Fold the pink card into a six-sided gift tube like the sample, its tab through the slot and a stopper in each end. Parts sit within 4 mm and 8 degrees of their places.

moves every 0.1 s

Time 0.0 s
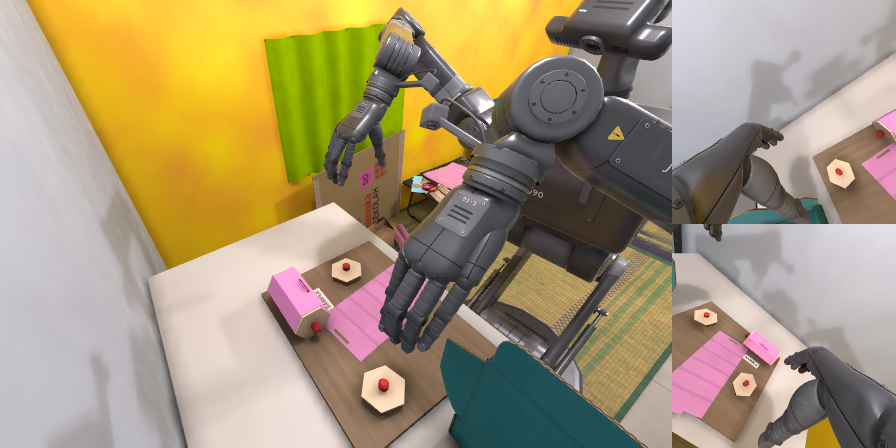C537 R509577400500600500421500438096t515488623i521606624m504606625r487607622l472604602e541528494 L523573310500600500579500562096t515512623i521394624m504394625r487393622l472396602e609557296

R501500500 L502500500
B497500495
B490500482
R503500501 L502500501 B480501464
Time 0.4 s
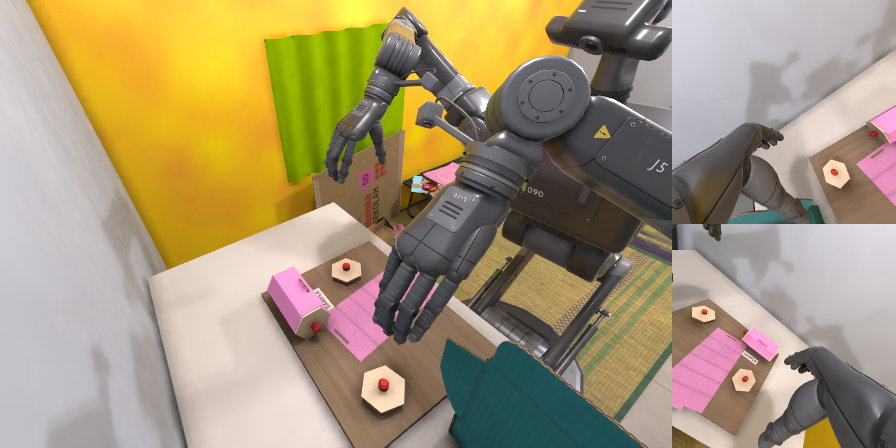C537 R510577405501600500419501441096t515488623i521606624m504606625r487607622l472604602e544528497 L521573315500600500581499559096t515512623i521394624m504394625r487393622l472396602e608557298

B470502449
B464502439
B463502435
L500502499 B465502437
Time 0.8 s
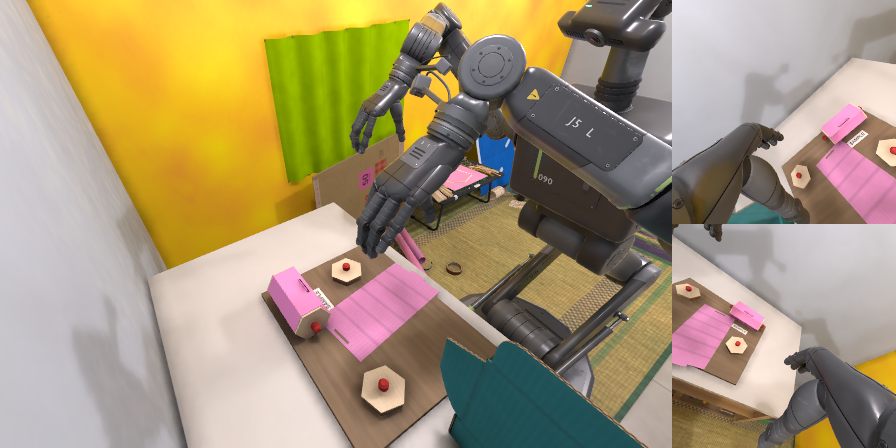C537 R525577437500600499410500457096t515488623i521606624m504606625r487607622l472604602e572528519 L519572347500600500590500543096t515512623i521394624m504394625r487393622l472396602e600557312

B469502445
B476501458
B486501476
hold
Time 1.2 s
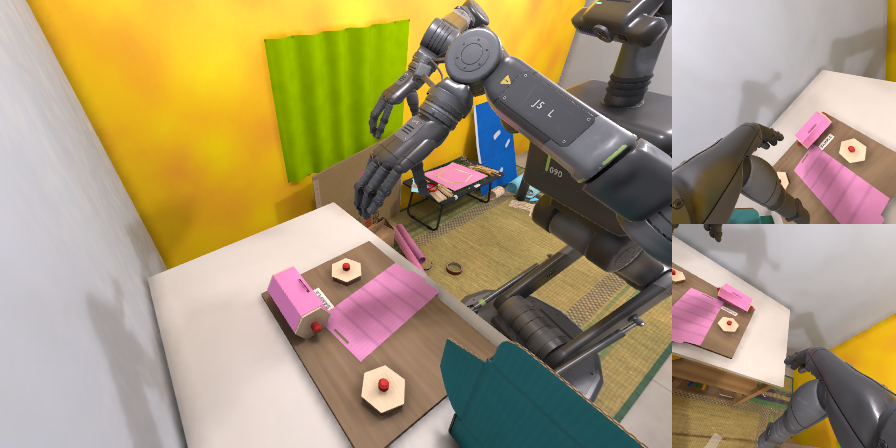C537 R536577454500600499406500467096t515488623i521606624m504606625r487607622l472604602e594528532 L520572364500600500594500533096t515512623i521394624m504394625r487393622l472396602e596557323

hold
R498502498
hold
hold
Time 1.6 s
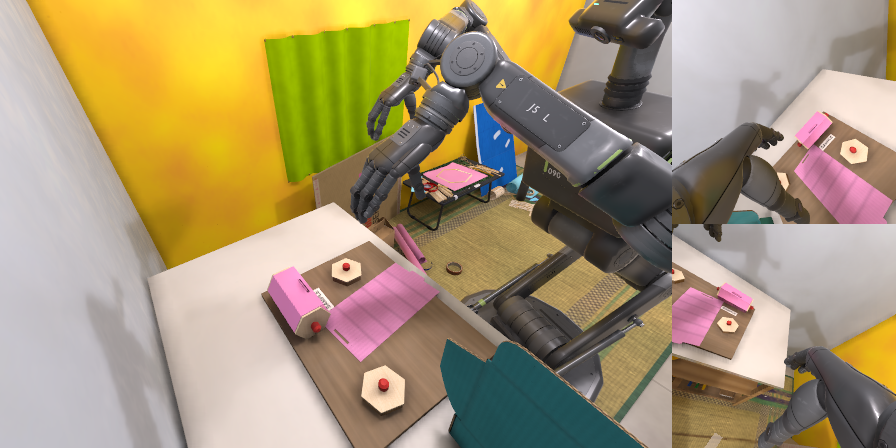C537 R534577453500600500406500467096t515488623i521606624m504606625r487607622l472604602e594528532 L519573363500600500594500534096t515512623i521394624m504394625r487393622l472396602e596557323

hold
hold
hold
hold
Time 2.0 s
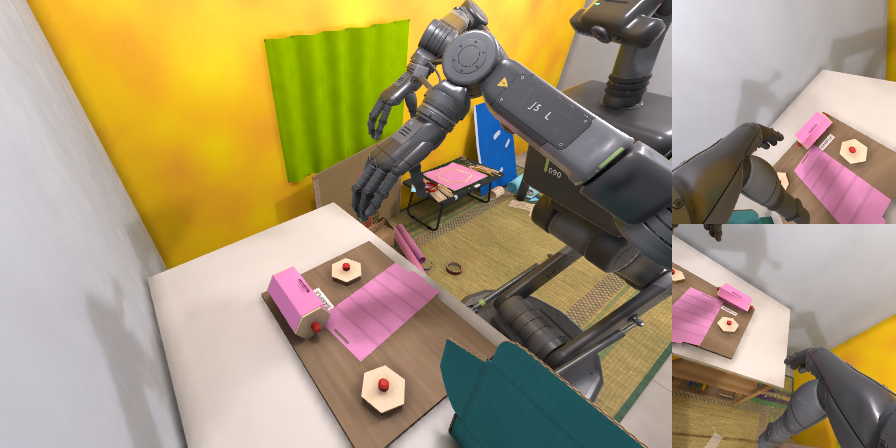C537 R534577453500600500406500467096t515488623i521606624m504606625r487607622l472604602e594528532 L519573364500600500594500534096t515512623i521394624m504394625r487393622l472396602e596557323

hold
hold
Lt511493502i500495498m500498500
Lt543468499i502485493m500490498r499495498l499499499
Lt559437483i504470481m500476494r498486495l496494496
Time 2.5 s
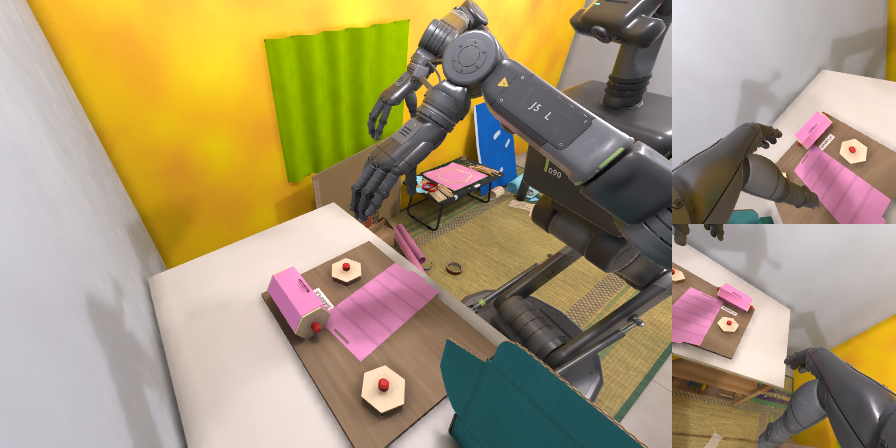C537 R534577453500600500406500467096t515488623i521606624m504606625r487607622l472604602e594528532 L519573364500600500594500534093t546493625i522384619m504387624r487390620l472396602e596557323

Lt543416463i505472479m500462483r497473485l492487490
Lt498416454i504478479m500467480r496471481l491485487
Lt482447469i502490489m500485488l493488488
Lt483479488i501496496m501493493l496493492
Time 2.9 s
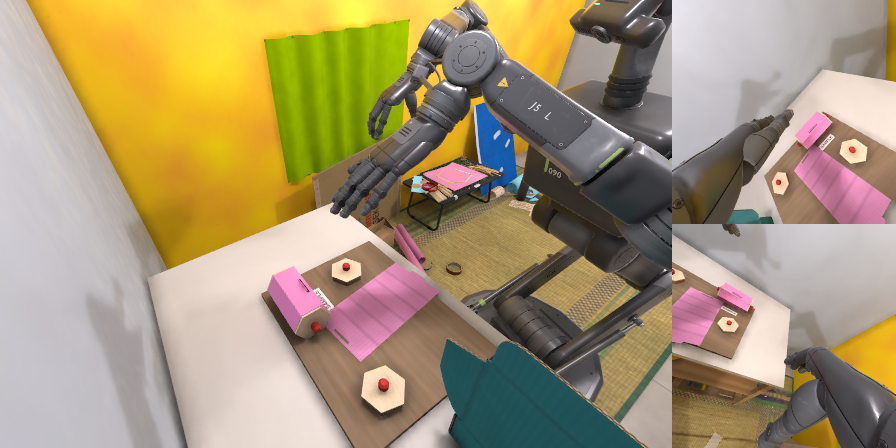C537 R534577453500600500406500467096t515488623i521606624m504606625r487607622l472604602e594528532 L519573364500600500594500534031t564401577i526359601m504351606r483359601l463382591e596557323

Lt491495499m501501501r500498498l497496495
Lt493504507i502507507m500535520r501516512l499501500
Lt489511514i502516514m500590511r504570518l503533515
Lt482518515i502522516m501602465r507600483l513572500
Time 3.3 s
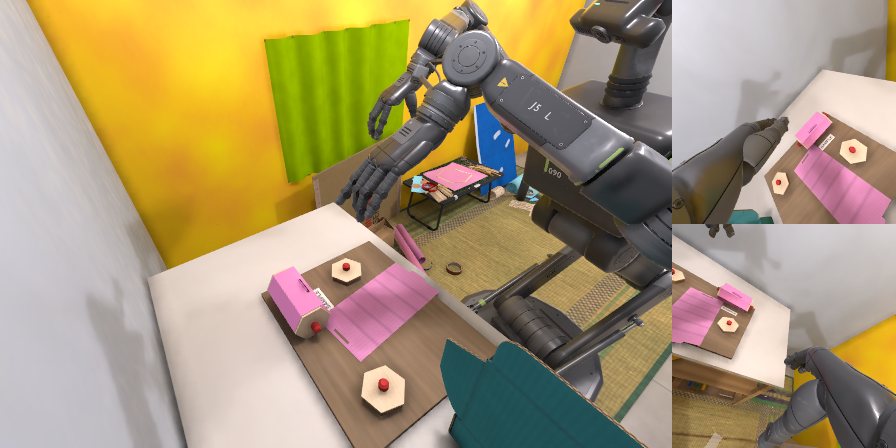C537 R534577453500600500406500467096t515488623i521606624m504606625r487607622l472604602e594528532 L519573364500600500594500534000t552407588i529371611m504420624r485408621l465403604e596557323

Lt478517510i501518511m501565439r506579448l516574465
Li500512506r503531444l506542450
Lt493504500i500509504l505509469
Lt499502501m500500495l503499491
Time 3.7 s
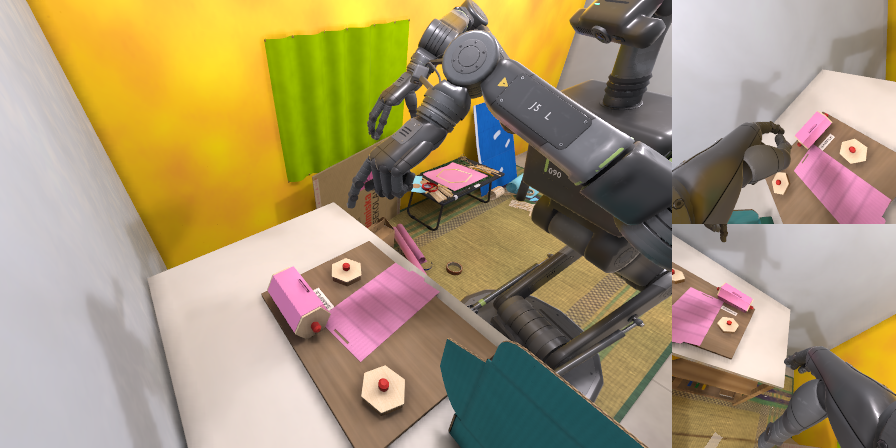C537 R534577453500600500406500467096t515488623i521606624m504606625r487607622l472604602e594528532 L519573364500600500594500534000t533420594i529388621m505460565r490463561l477464558e596557323

Lr500499497l501499496
Rt511507502i500505498m500502500 Lt500502501l501500498
Rt543533499i502515493m500510498r499506498l499501499 Ll500500498
Rt559563483i504530481m500524494r498514495l496506496
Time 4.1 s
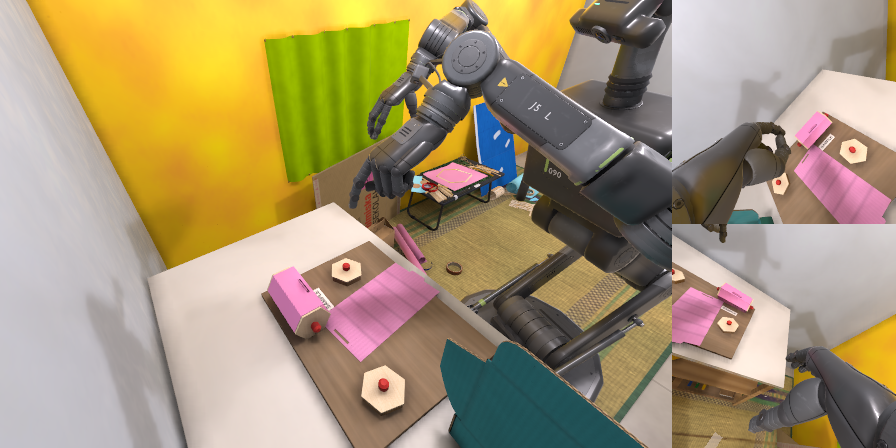C537 R534577453500600500406500467093t546507625i522616619m504614624r487611620l472604602e594528532 L519573364500600500594500534000t533422595i529390621m505460564r490462559l478463556e596557323

Rt543584463i505528479m500538483r497527485l492513490 Ll500499499
Rt498583454i504522479m500533480r496529481l491515487
Rt482553469i502510489m501515489l493512488
Rt485522486i501504496m501507493l496507492
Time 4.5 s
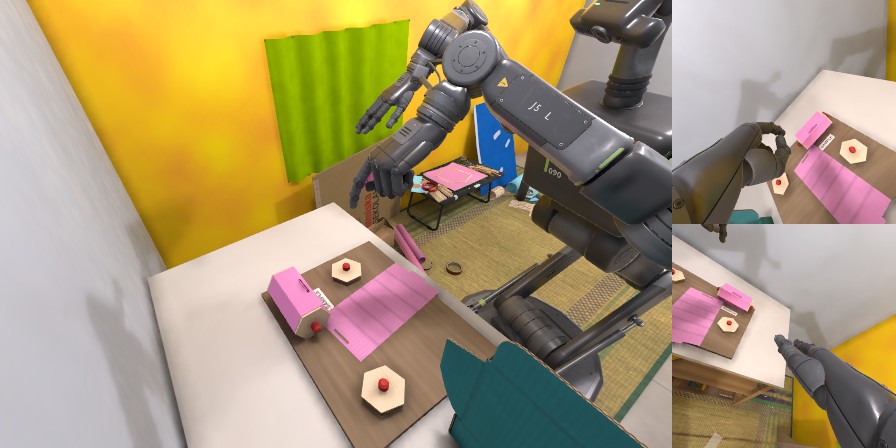C537 R534577453500600500406500467032t564598577i526641601m504649606r483642601l463618591e594528532 L519573364500600500594500534000t533422595i529390621m505460564r490462559l478462555e596557323

Rt491505498m500499501l497504495
Rt494495508i502493507m500466519r501481513l499499500
Rt489488514i502484514m500411511r504429518l503467515
Rt482483515i502478516m501398466r507400483l513428500
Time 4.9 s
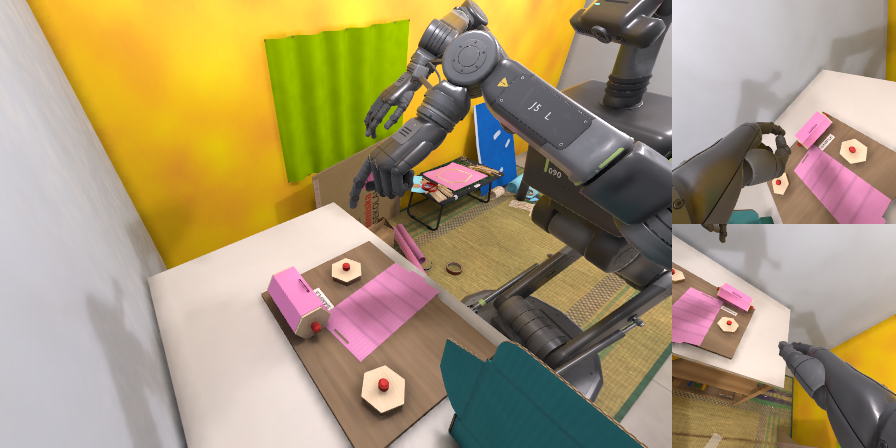C537 R534577453500600500406500467000t552592588i529629611m504581624r485591621l465597604e594528532 L519573364500600500594500534000t533422595i529390621m505460564r490462559l478462555e596557323

Rt478484510i501482511m501434439r506423447l516426465
Rt484491503i500488506r503470444l506458450
Rt493498498i500491504l506491468
Rt499497500m500500495r500501491l503501489
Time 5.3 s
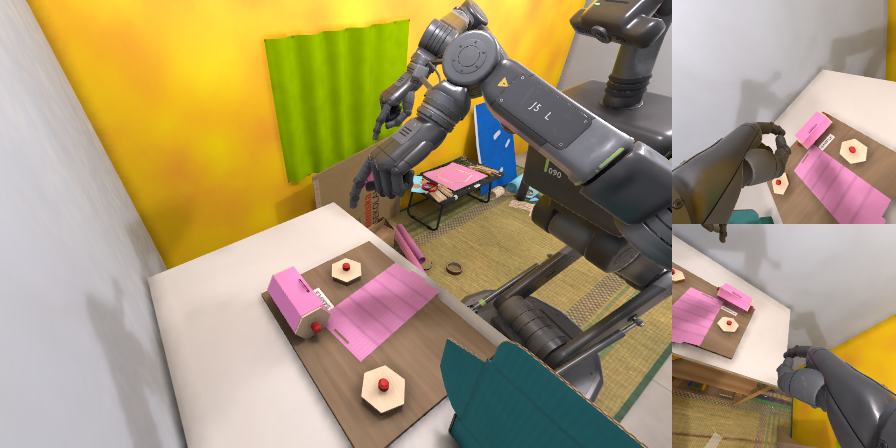C537 R534577453500600500406500467000t533581593i529612621m505540565r490538561l478536558e594528532 L519573364500600500594500534000t533422595i529390621m505460564r490462559l478462555e596557323

Rt501497502r500500497l501501496
R501500500t500497502
R501500503
R500500508500501501500
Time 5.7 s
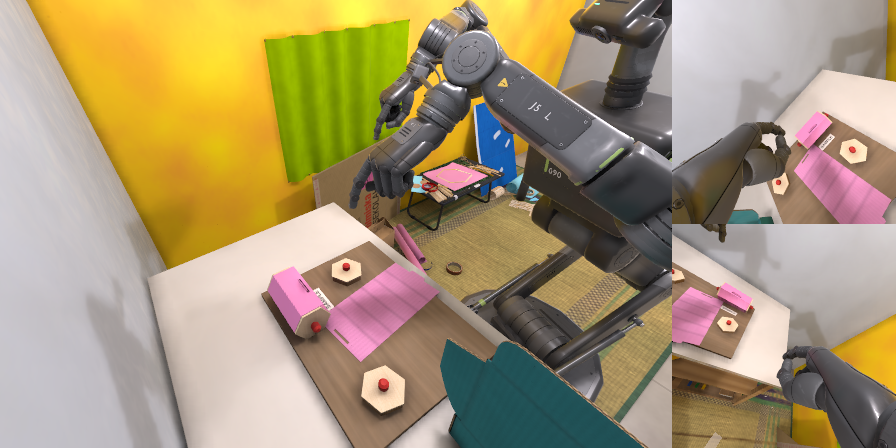C537 R534577454500600500406500467000t533578595i529610621m505540564r490537559l478537555e594529532 L519573363500600500594500534000t533422595i529390621m505460564r490462559l478462555e596557323

R499500513500502502500
R498499517499502503500e509510511
R498499520499502503500e511512513
R498501523499503503500e511517515
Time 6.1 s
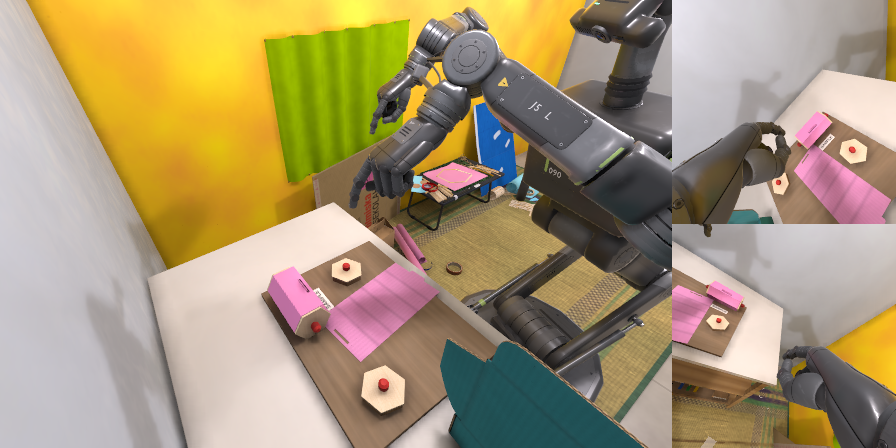C537 R532577461496600498405496470000t533578595i529610621m505540564r490537559l478537555e598533537 L519573364500600500594500534000t533422595i529390621m505460564r490462559l478462555e596557323

R498503524499503503500e510522517
R498504525499502503500e510526518
R499506525499501503500e509529518
R499509522499500503500e506532516
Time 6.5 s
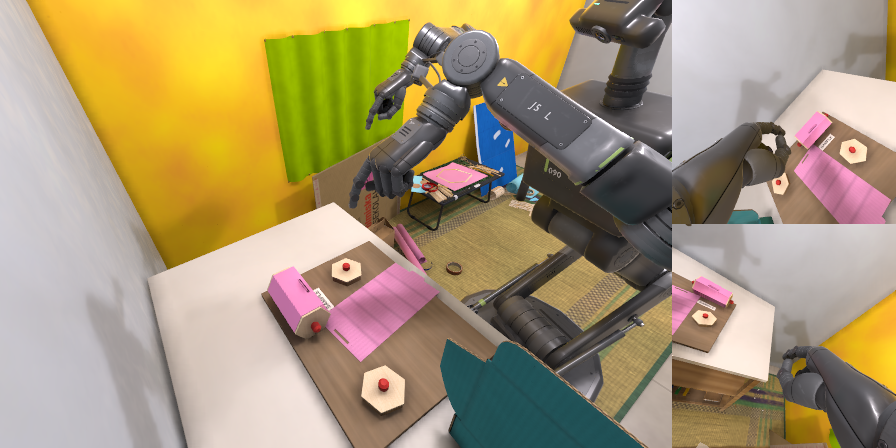C537 R530579472492600496404491472000t533578595i529610621m505540564r490537559l478537555e601544545 L519573364500600500594500534000t533422595i529390621m505460564r490462559l478462555e596557323

R499512518499499503500e503537515
R498515512498498503500e498540512
R498516505499496503500e493541509
R497515498500494504500e488540505
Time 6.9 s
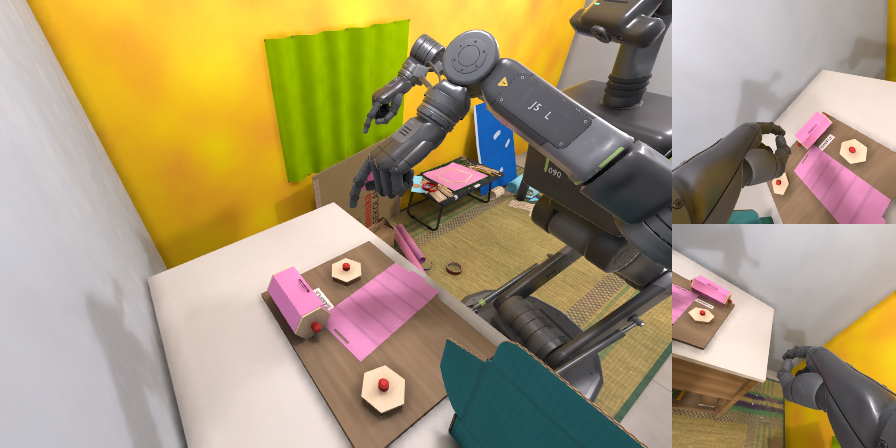C537 R529584476488599493406487468000t533578595i529610621m505540564r490537559l478537555e600561550 L519573364500600500594500534000t533422595i529390621m505460564r490462559l478462555e596557323

R497515490500492504500e483542502
R496514482501490505500e478541496
R496512475502488506500e471537492
R497508468504486506500e466532487
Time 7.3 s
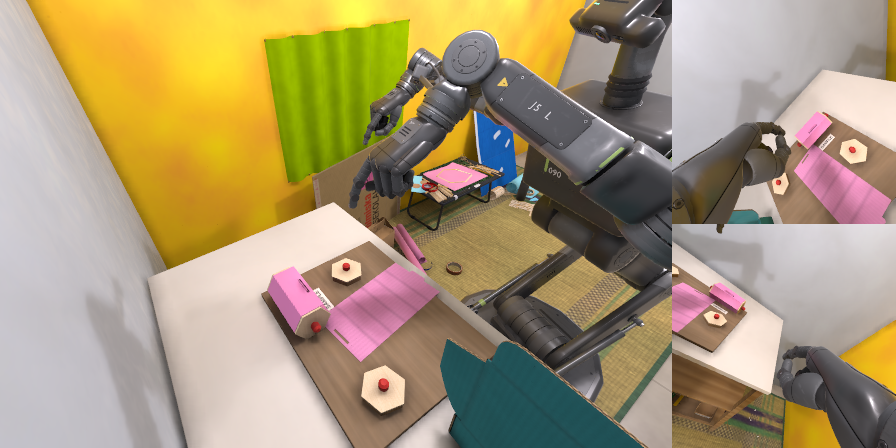C537 R527590468482598492413480455000t533578595i529610621m505540564r490537559l478537555e591577548 L519573364500600500594500534000t533422595i529390621m505460564r490462559l478462555e596557323

R498504462506485508500e461526481
R500502459508484508500e459519477
R503501457511482509500e458511472
R505499457514481510500e459504470
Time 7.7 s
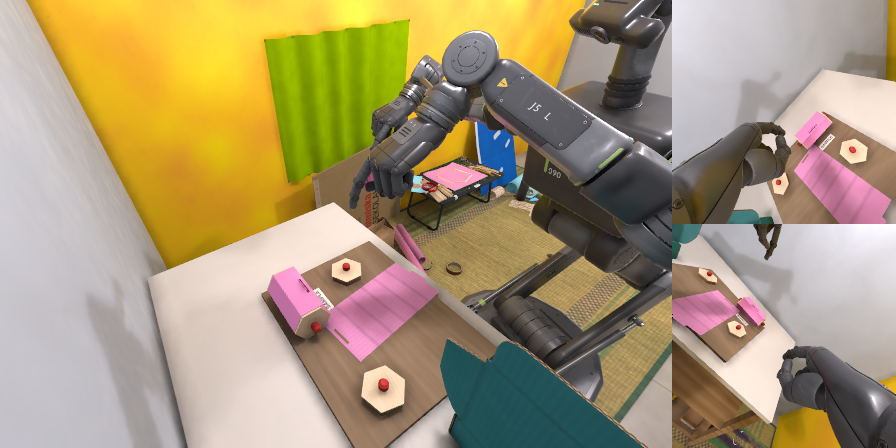C537 R527590451471596499430478432000t533578595i529610621m505540564r490537559l478537555e575586538 L519573363500600500594500534000t533422595i529390621m505460564r490462559l478462555e596557323

R508497459517481511500e460497468
R510495461518481511500e462491466
R511493464519482512500e466485467
R511491467519484513500e470479466
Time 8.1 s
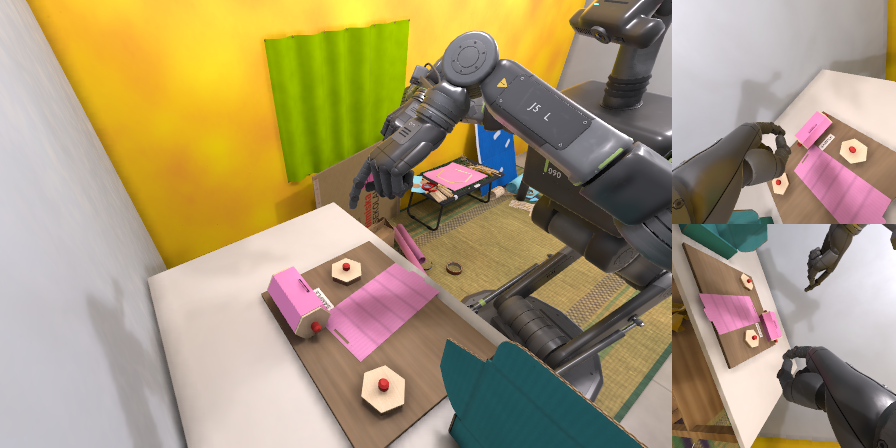C537 R530587437454588513453488412000t533578595i529610621m505540564r490537559l478537555e560583524 L519573363500600500594500534000t533422595i529390621m505460564r490462559l478462555e596557323

R511490470519485514500e474478467
R511490474519487514500e478476469
R510490478517489513500e483475471
R509490482515491512500e487477475
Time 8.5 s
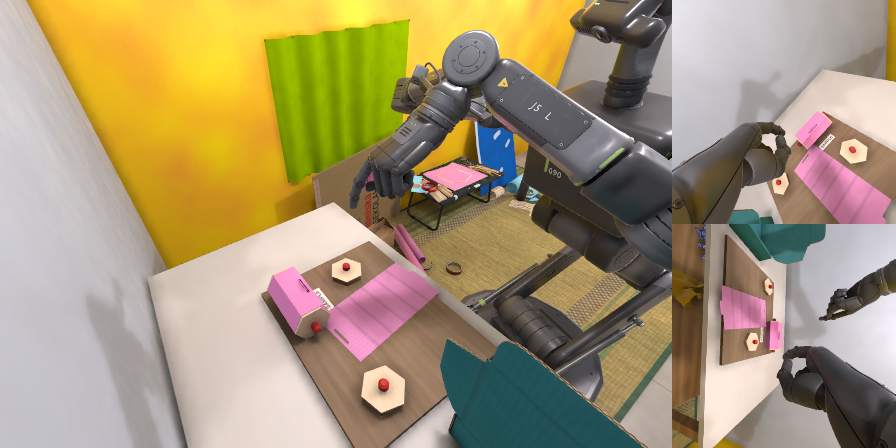C537 R534582427434572523470503405000t533578595i529610621m505540564r490537559l478537555e552573511 L519573363500600500594500534000t533422595i529390621m505460564r490462559l478462555e596557323

R508491485514492511500e490479478
R507492488512493509500e493482482
R506494491509495507500e496484486
R505495494507497506500
